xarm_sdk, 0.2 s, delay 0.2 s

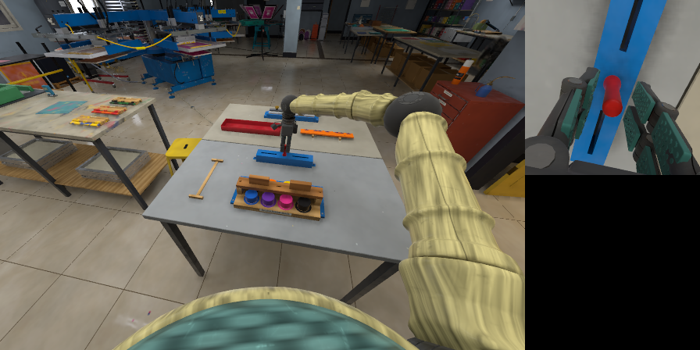R 952 -197 106, 0 1 -100, 97 -26 0, 40. Base. Head -4 43. Camera 133 -7 680, 72 -6 -69, -8 -100 0
arm.set_servo_cartesian([952.0, -196.9, 106.3, 180.0, -0.5, 75.0])
arm.set_gripper_position(300)
base.move(0.0, 0.0, 0.0)
head.move(-4.4, 43.4)

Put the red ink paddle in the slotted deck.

arm.set_servo_cartesian([952.0, -196.9, 103.9, 179.8, -0.1, 75.0])
arm.set_gripper_position(88)
